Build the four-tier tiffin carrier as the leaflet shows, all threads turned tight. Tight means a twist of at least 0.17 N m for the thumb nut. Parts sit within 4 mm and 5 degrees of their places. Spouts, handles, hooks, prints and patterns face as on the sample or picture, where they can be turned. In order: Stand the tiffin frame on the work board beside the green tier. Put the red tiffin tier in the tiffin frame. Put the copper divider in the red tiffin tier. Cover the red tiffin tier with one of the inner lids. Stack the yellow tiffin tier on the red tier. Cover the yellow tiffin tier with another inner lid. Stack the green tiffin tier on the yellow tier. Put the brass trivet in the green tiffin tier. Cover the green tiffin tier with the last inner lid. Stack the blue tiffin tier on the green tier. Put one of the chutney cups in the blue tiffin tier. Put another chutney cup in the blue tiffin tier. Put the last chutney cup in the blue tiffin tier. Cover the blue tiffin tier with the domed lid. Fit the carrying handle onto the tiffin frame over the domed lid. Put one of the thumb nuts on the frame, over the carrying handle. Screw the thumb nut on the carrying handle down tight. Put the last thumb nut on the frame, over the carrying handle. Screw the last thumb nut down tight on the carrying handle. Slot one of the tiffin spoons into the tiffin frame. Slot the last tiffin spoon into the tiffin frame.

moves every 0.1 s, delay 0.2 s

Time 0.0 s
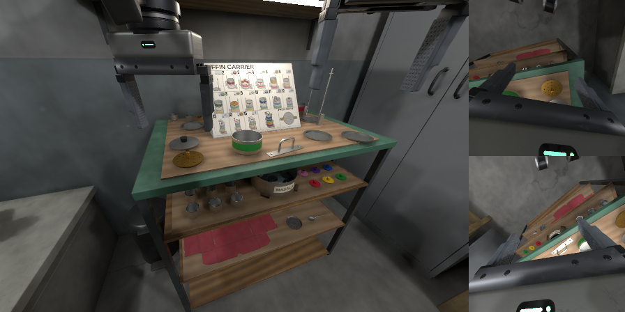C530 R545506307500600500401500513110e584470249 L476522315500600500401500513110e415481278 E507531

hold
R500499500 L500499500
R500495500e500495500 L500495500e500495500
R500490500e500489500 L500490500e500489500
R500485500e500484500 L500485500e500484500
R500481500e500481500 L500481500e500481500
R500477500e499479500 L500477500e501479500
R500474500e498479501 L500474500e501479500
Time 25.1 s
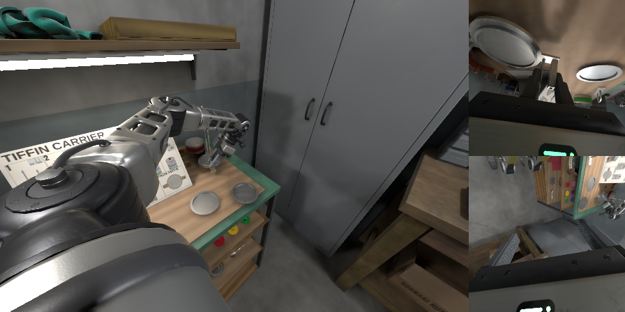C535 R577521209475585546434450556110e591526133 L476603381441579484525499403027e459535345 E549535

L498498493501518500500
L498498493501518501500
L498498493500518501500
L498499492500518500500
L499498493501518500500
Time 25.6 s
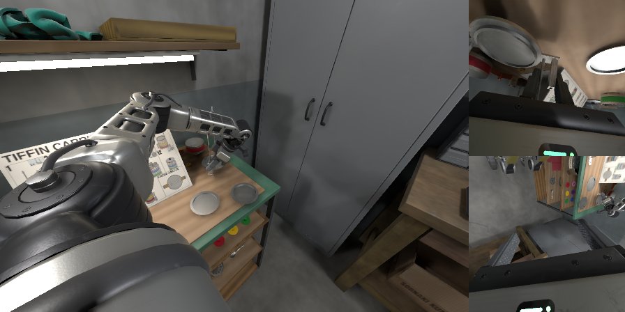C535 R577522209474585546434450556110e590526133 L475603377438578507490500401027e450532344 E549535

L500498493501518500500
L500498492501518500500
L499498492501519500500
L499498493500519500500
L500499492500518500500
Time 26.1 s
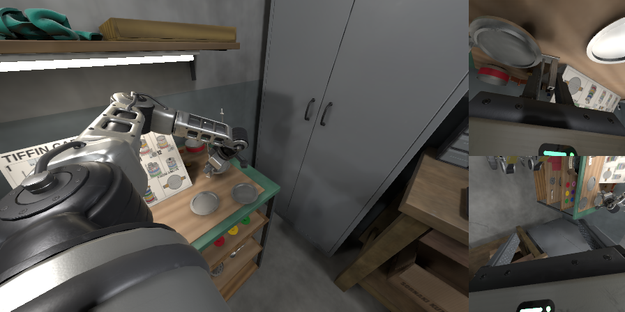C535 R577522209474585546434450556110e590526133 L474603373445578528455500411027e441532341 E549535

L500499492501518500500
L500498492501518499500
L500498493500516499500
L501499494500514500500
L501499495501510500500
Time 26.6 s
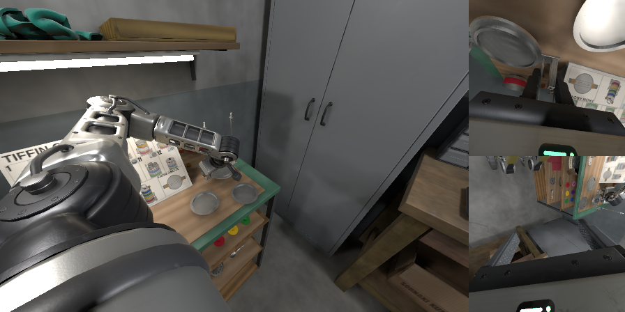C535 R577522209474585546434450556110e590526133 L474602368459579546426500432027e431533337 E549535

L500499496501506499500
L500499498500503499500
hold
hold
B499500500
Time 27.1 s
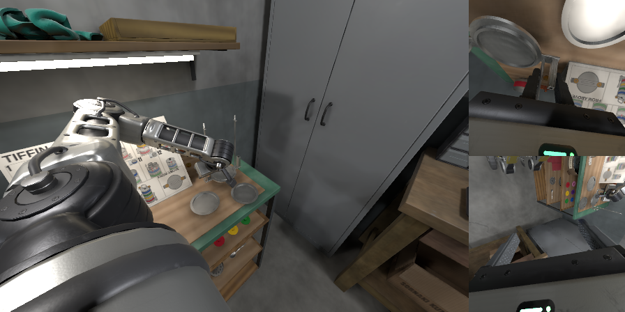C535 R577522209475585546434450556110e591526133 L474602366465579551417500444027e426533334 E549535

B494500499
B484500498
B473500496
B463500494
B455500493
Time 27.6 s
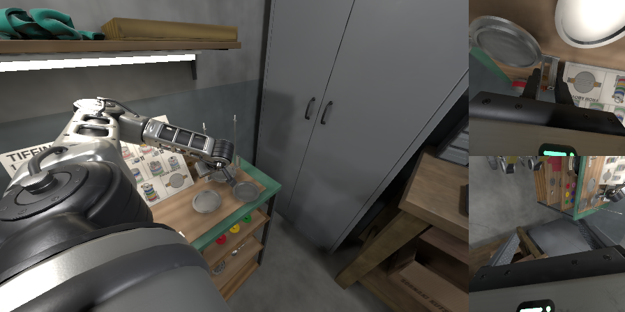C535 R577522210474585546434450556110e591526134 L474602366465579550418500443027e427533334 E549536

B447501492
B441501491
B438501490
B436500490
B435500490
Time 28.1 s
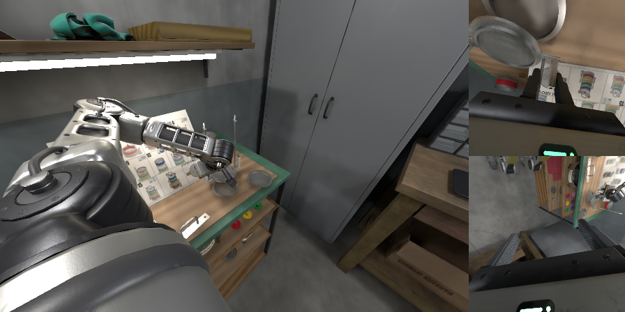C535 R577522210474585546434450556110e594526136 L474602367465579551418500443027e428533336 E549535

B437501490
B441501490
B446500491
B453500493
B461500494
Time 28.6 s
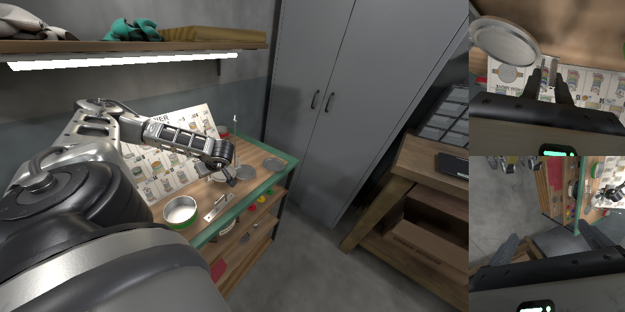C535 R577522209475585546434450556110e593526135 L474602367465579551417500444027e428533335 E549535

B470500495
B481500497
B492500499
hold
hold
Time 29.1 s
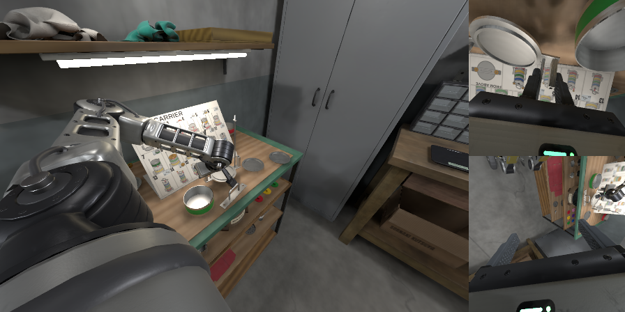C535 R577522209475585547434450556110e591526134 L474602367465579551417500444027e427533334 E549535

hold
hold
hold
hold
L501506500
L502513500502500500500
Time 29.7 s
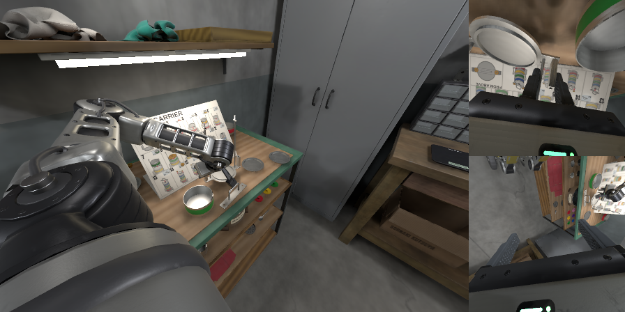C535 R577522209475585546434450556110e590526133 L474602367465579551418500443027e426533334 E549535

L502517499
L501517499501501499500
L500513500
L500508500
hold
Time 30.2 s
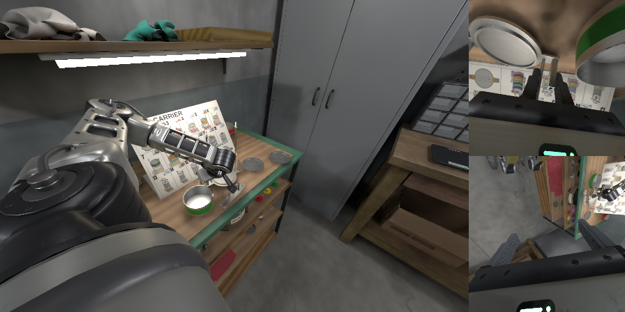C535 R577522209474585546434450556110e590526133 L475610367465578552417500444027e429534336 E549535

L500502499
hold
hold
L500499500
hold
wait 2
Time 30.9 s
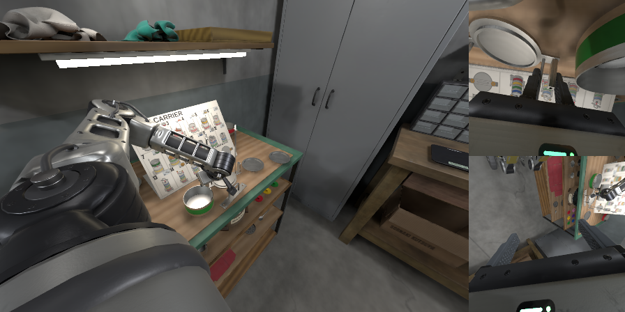C535 R577522209475585546434450556110e590526133 L475611367466578552417501444027e430535336 E549535

L500500500501500500512
hold
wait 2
L501499498499500500500
L504495494
L508486489499499500500
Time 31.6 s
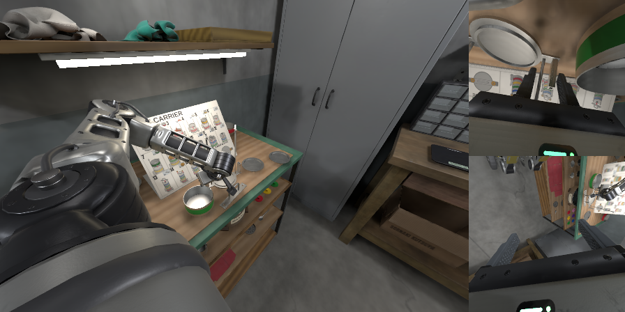C535 R577522210475585546434450556110e590526133 L475611367466578552417501444039e430535336 E549535

L513474481498496500500
L518466474498493499485
L522466469497490498500
L525472466496486497500
L528479463496484497500
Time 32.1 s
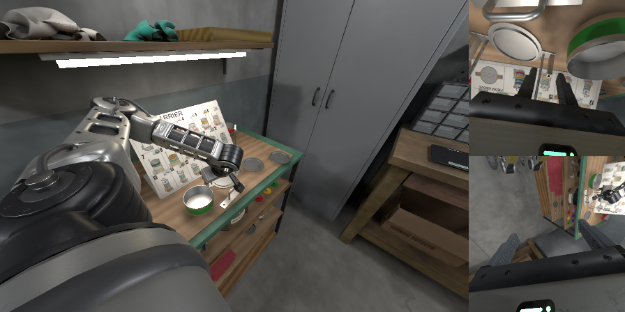C535 R577522209475585546434450556110e590526133 L480601358463580548420500439023e433533338 E549535

L529484462496483496500e541490512
L529490461496483495500e540486510
L528494462496483496500e542481507
L526498465497485496500e539483504
L521499472498488496500
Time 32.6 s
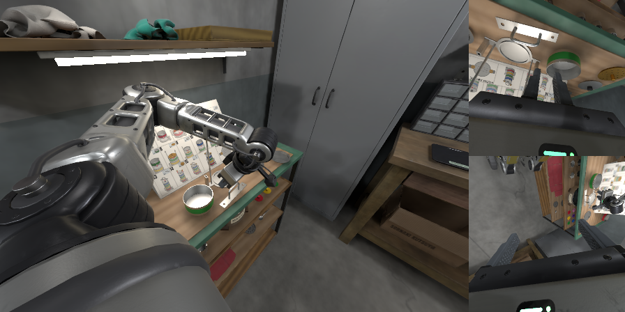C535 R577521209475585546434450556110e591526133 L495589338458585531441500419024e452527344 E549536

L514500482498492497500
L508501490499495498500
hold
L501500499
hold
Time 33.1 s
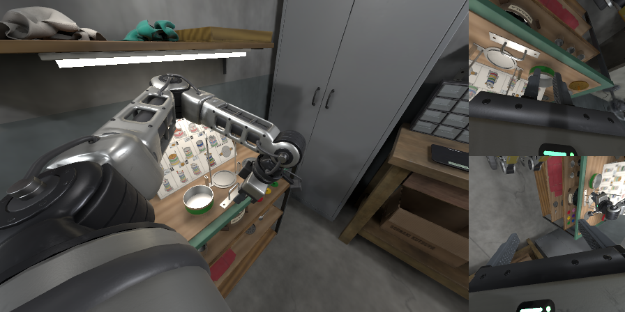C535 R577522209475585546434450556110e591526133 L505589325458589519458500409024e465523345 E549535

hold
B500500503
B500500512
B500500522
B500500522
hold
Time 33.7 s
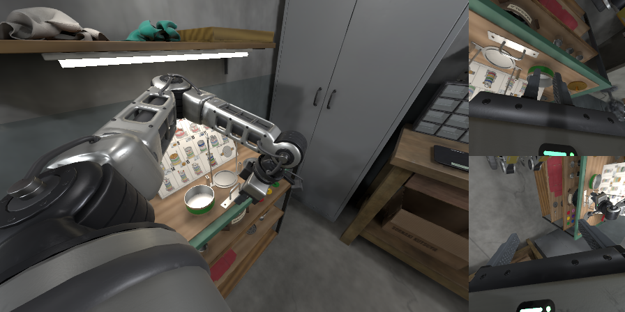C535 R577522210474585546434450556110e590526133 L505589324458589519459500409024e465523345 E549535

B505500501
B514500499
B524500500
B533500500
B540500500
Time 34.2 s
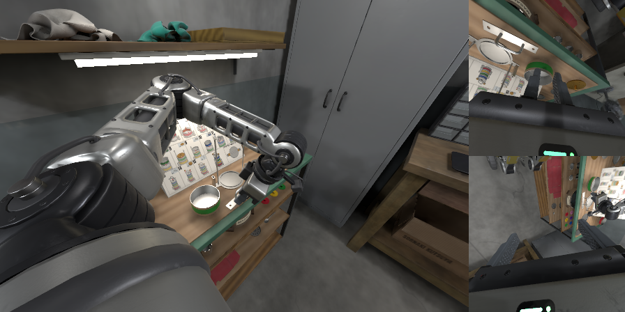C535 R577522209475585547434450556110e591526134 L506589324458589519458500409024e466524346 E549535

B547500500
B553500500
B559500500
B563500500
B565500500
